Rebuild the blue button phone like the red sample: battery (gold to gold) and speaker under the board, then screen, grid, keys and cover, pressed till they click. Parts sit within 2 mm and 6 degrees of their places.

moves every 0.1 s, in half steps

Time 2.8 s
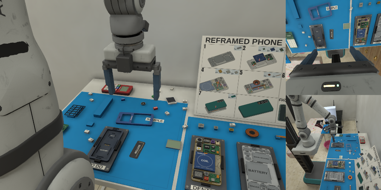C532 R492569368500600499596500472110e473448302

hold
B496500500
B488500500
B480500500
B480500500
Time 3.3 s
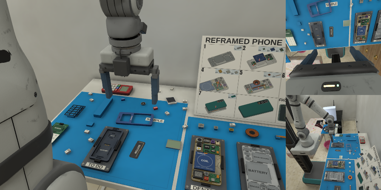C532 R490568362500600499596500472110e471448298

B488500500
hold
hold
hold
hold
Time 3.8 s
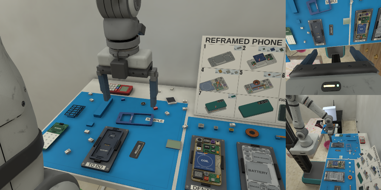C532 R490568361500600499596500472110e470448295

hold
hold
hold
R505500513
R513500530500500500460
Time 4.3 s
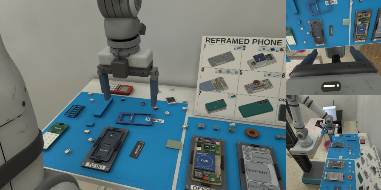C532 R491568362500600500596500472110e471448295

R525500557500498500460
R534500582500496500460
R546500605500492500460
R550500617500488500460
R552500620502486499462
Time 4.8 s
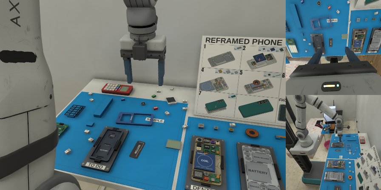C532 R501569386500600499598500478073e477453314

R552500620502484499500
R552500620502482499500
R552500623500482500500
R552498623502484499500
R551500621502484499500
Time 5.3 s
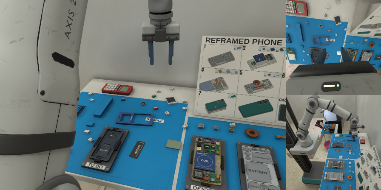C532 R515568418500600499600500493049e486467337

R551504618502484499500
R549518615502482499500
R538554589503482501500
R525594557503484501500
R511620526502484499500
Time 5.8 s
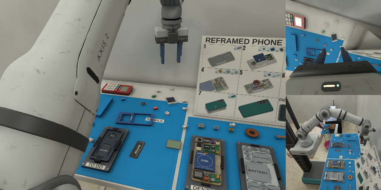C532 R524582440500600500600500508049e494489357

R503628510502484499500
R500628500502486499500
R502618499502488499500
R500600500500492500500
R499578498500496500500
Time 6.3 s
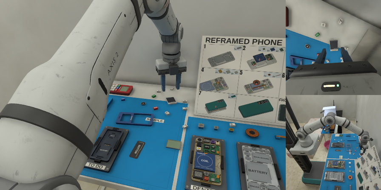C532 R524612441500600499598500518049e497504365

R499554498
R499534498
R500520500
R500512500
R500506500
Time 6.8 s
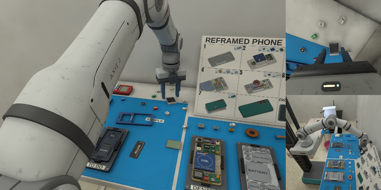C532 R524619440500600500598500518049e498509367

R500504500
hold
hold
hold
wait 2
R502504499498502501500
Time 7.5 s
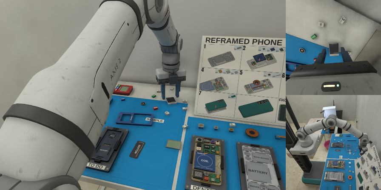C532 R524620441500600500598500518049e498509368

R504510500494504501500
R504516500492506502500
R502518499492506502500
R501514497
R500508500498500501500
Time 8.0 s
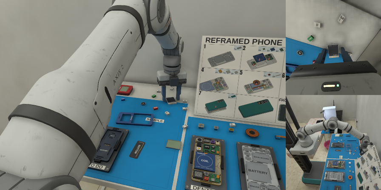C532 R525623440498600495599502514049e499515369

hold
hold
hold
R500498500500500500483
hold
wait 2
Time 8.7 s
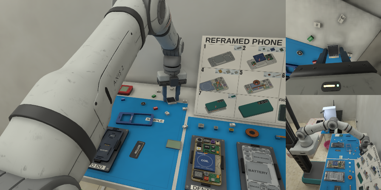C532 R525624441498600494599503515037e499516370

hold
hold
hold
R502500499500500500496
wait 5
R499486498
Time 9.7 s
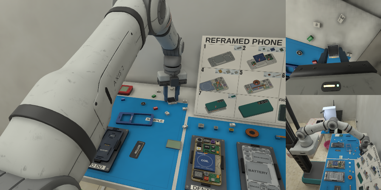C532 R525624440498600494599503515035e499516370

R496470498500498500500
R487448487500488500500
R476440470500474500500
R456450449502448499500
R441474432502426499500
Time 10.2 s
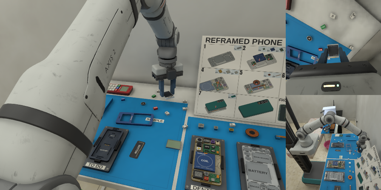C532 R519612433500600495591502540035e496502365

R435492425502412499500
R435498425500408500500
R435500425501406502500
R435500425501406502500
R435500425501406502500
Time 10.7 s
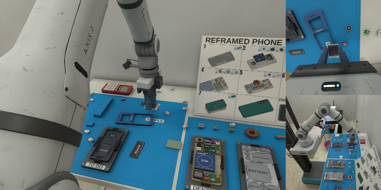C532 R502612414502600498532501595035e486484356

R435500425500408500500
R436500426500408500500
R436500426499406503500
R433500426499406503500
R433500426499408503500
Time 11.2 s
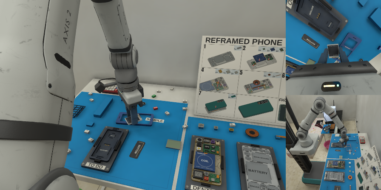C532 R485612394502600500452501588035e477474348

R435500425499408503500
R435500425499408503500
R436500426498416501500
R438502430498428501500
R447508438498452501500
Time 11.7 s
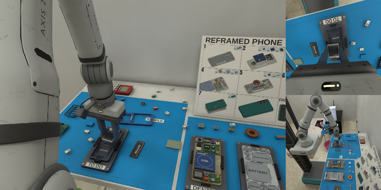C532 R468612376501600500406501534035e468467341

R460514452498474501500
R474520471
R486522485
R495518496
R499512498
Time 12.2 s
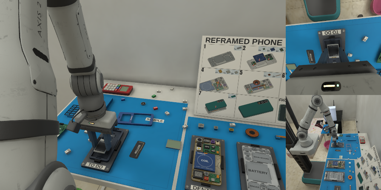C532 R464617370500600499404500527035e464469343

R500506500
hold
R501500502
hold
R500500500
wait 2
R502502499
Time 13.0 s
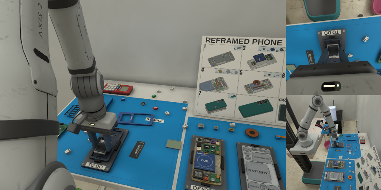C532 R464617370500600499404500527035e464469344

R503504501500498500500
R503506501
R500508500
R500510500
R500508500
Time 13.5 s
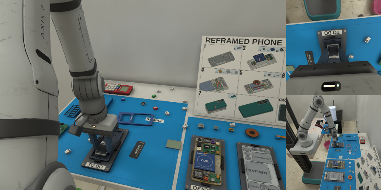C532 R464619370500600499404500527035e464471345

hold
R500502500500500500510
R500502500500500500505
hold
hold
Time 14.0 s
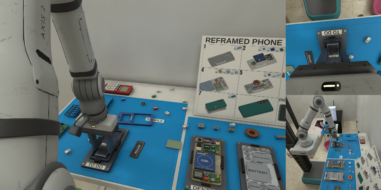C532 R464620370500600499404500526040e465471346

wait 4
R502498499
R500496500
R500496500
hold
hold
R500500500500500500474
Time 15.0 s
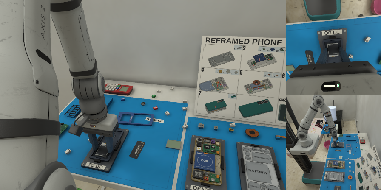C532 R464619370500600499404500526040e465471345

hold
hold
hold
hold
hold
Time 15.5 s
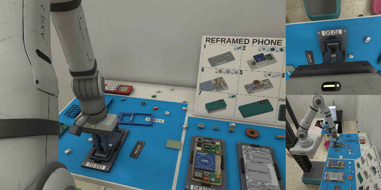C532 R464619370500600499404500526014e465471345

R500502500
R500506500
R500510500
R500512500
hold
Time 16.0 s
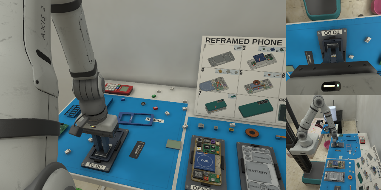C532 R464620370500600500404500526014e465471346

R500514500
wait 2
R500500500
R502484503500502500519
R511462523503512501500
R522448550503526501500
R533460580500552500500
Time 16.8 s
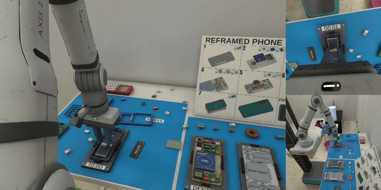C532 R466614375500600501406500535027e466468342

R540482599498578501500
R545496608498592501500
R548500609500596500500
R547500607500596500500
R545500608502596499500
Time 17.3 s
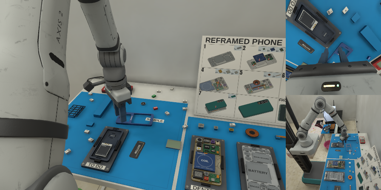C532 R477611402500600500458500591033e473475350

R545500608502596499500
R544500606500594500500
R542500603500590500500
R540502595500580500500
R532512578502558499500
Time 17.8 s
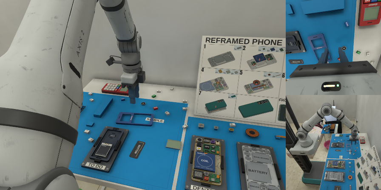C532 R489612429500600499536501593033e479490362

R526522559502534499500
R516528535502514499500
R507526517
R502520503
R500514500
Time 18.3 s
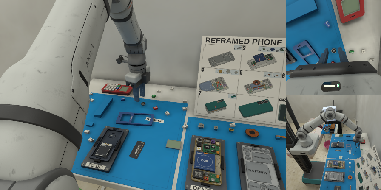C532 R493617438500600500550500587033e481499367

hold
R499504498
hold
hold
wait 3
R508504498
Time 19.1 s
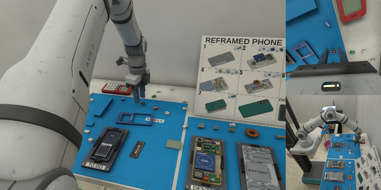C532 R492619437500600500550500587033e481500367

R513510495
R517518493
R514522492
R509518495
R503510498
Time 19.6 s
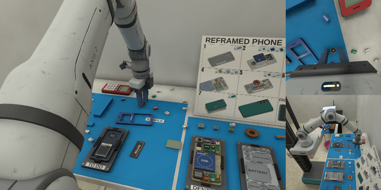C532 R496623436500600500550500587033e483502368

R500502500501502502500
R500500500
R500500500500500500500
hold
R500500500500500500483
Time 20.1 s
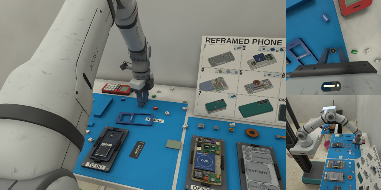C532 R496624436500600500550500587033e483502368

R500498500
hold
hold
hold
hold
R500500500500500500496
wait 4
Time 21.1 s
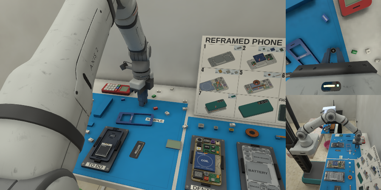C532 R496624436500600500550500587019e483502368

R500488500
R499472498500502500500
R493450488500512500500
R484438470500526500500
R466450439500550500500
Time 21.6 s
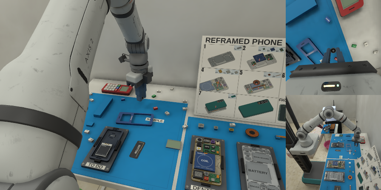C532 R494613432500600501561499579019e482495364

R450472411498572501500
R441490396498586501500
R440496391498590501500
R440500391498590501500
R442502395498588501500
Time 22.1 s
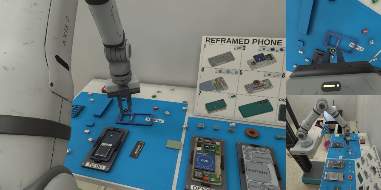C532 R479611405500600500599500515019e474478352

R446504404498578501500
R456506417498564501500
R465516437498544501500
R475526454498524501500
R486530476498510501500
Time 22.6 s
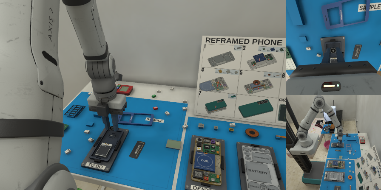C532 R469614389500600500597500474019e468472347

R495526491
R499518498
R500510500
R500506500
R500504500
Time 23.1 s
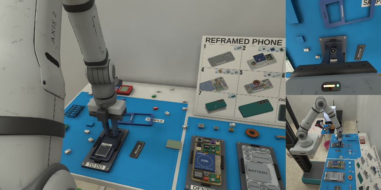C532 R469619387500600499596500473019e468475350

hold
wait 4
R502500499502500499500
R501502497
R501504497502500499500
R501506497
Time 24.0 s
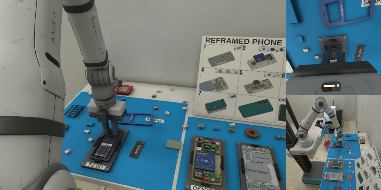C532 R469619387500600500596500473019e468475350

R500506500
R500506500
hold
R500502500500500500510
R500502500500500500506
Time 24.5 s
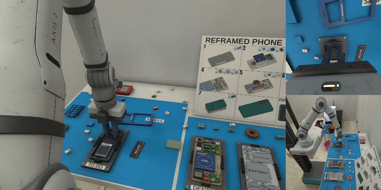C532 R469620387500600500596500473019e468476351

hold
hold
hold
hold
R500486500
R496470500500500500540
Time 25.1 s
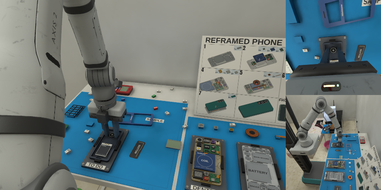C532 R469620387500600500596500473025e468475351

R473456505500500500540
R442452511500502500540
R408466522500504500539
R385484526
R375498528498504501500
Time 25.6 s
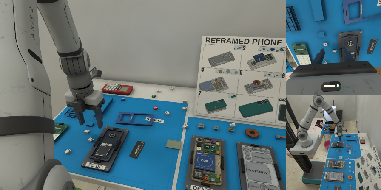C532 R452611391501600500596499471060e458471346

R372500527
R376500527501504502500
R385502526501504502500
R406510521
R430518516499502503500
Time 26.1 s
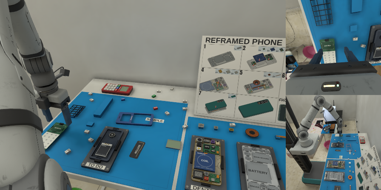C532 R421613398501600500595499468072e441477348

R458522508
R481522504
R496518500
R498512501
R500506500
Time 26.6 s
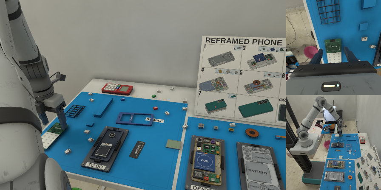C532 R417617399500600500595500468072e437481350

R500504500
hold
hold
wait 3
R501506502
R502514503
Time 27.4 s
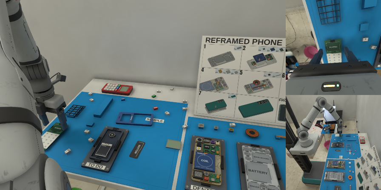C532 R417618399500600500595500468072e437482351

R502520503
R502520503
R501514502
R500508500
hold
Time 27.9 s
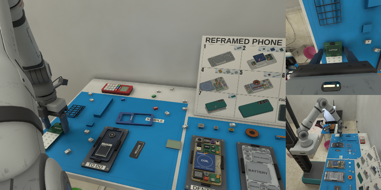C532 R417622400500600500595500468072e436485353

hold
R500500500500500500483
hold
hold
hold
hold
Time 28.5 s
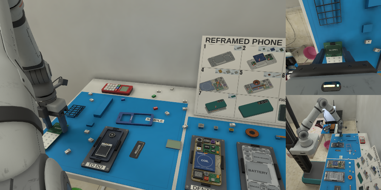C532 R417622400500600500595500468058e436485353

hold
R500500500500500500495
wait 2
R500486500
R503470498
R524450493500498500500
R552444486
R588458476500498500500
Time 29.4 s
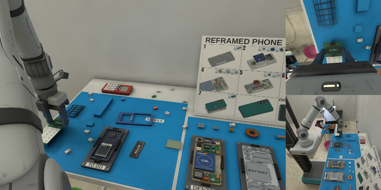C532 R420615399500600500595500469058e441478349

R614482470499496498500
R629496466499496498500
R629500466499496498500
R624500466499496498500
R616504469499496498500
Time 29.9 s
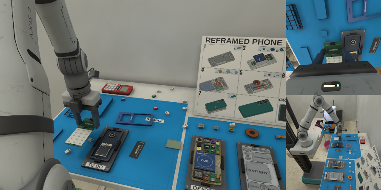C532 R453611390500600500596500472058e458471345

R596514474
R572524481
R541528490
R519526496
R503520498
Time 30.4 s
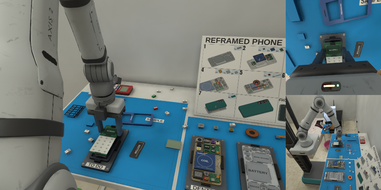C532 R468616386500600499596500473058e468473348

R500514500
R500508500
R500504500
hold
hold
hold
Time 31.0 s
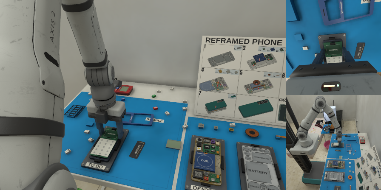C532 R469619386500600499596500473058e468474349

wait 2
R500500500501498502500
hold
R500502500
R500504500
R500504500
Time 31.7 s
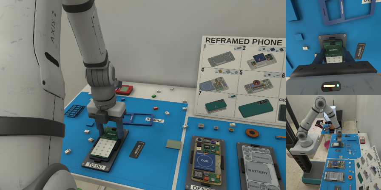C532 R468619386499600500596501474058e468475350

R500504500
hold
R500500500500500500510
R500500500500500500507
hold
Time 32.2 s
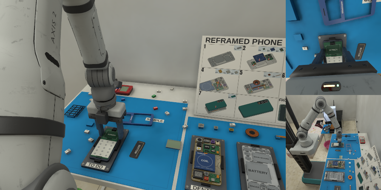C532 R468620386500600500596500474059e468475350

hold
hold
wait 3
R500486500
R504472500500500500494
R529460494
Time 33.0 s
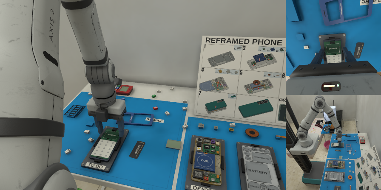C532 R469616386500600500596500474060e468473348

R563458488
R597472483
R618488479500502500500
R629498479
R629500479
